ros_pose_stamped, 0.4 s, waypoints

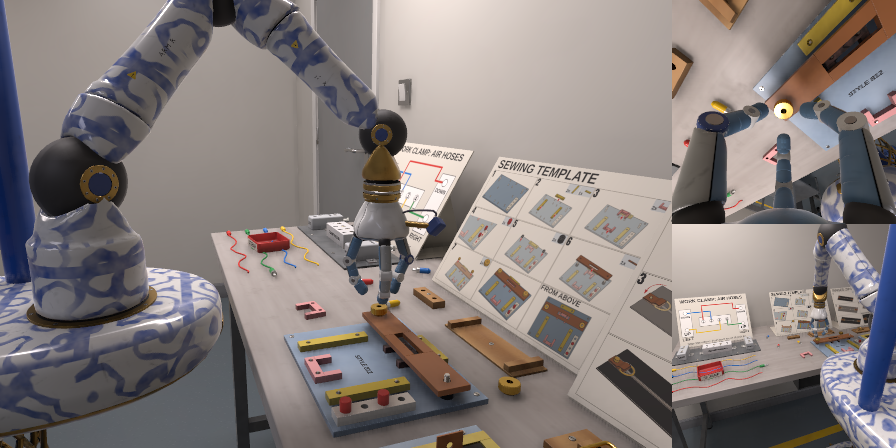R 483 0 76, -1 0 -100, -96 -26 1, 42, tips 0 -29 146, 25 14 146, -25 14 147. Base. Camera 177 -697 360, 31 93 -22, 95 -32 0
pose: {position: {x: 0.4828, y: -0.0001, z: 0.0756}, orientation: {x: 0.795, y: -0.607, z: -0.001, w: 0.004}}
gripper: {position: 0.0419}
thumb: {thumb_x: 0.0000, thumb_y: -0.0287, thumb_z: 0.1464}
index: {index_x: 0.0254, index_y: 0.0143, index_z: 0.1463}
middle: {middle_x: -0.0253, middle_y: 0.0141, middle_z: 0.1467}
base: {forward: 0.0000, left: 0.0000, turn_left: 0.000}

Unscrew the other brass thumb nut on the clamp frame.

pose: {position: {x: 0.4821, y: 0.0000, z: 0.0515}, orientation: {x: 0.795, y: -0.607, z: -0.002, w: 0.004}}
gripper: {position: 0.0420}
thumb: {thumb_x: 0.0000, thumb_y: -0.0278, thumb_z: 0.1464}
index: {index_x: 0.0245, index_y: 0.0138, index_z: 0.1463}
middle: {middle_x: -0.0238, middle_y: 0.0136, middle_z: 0.1466}
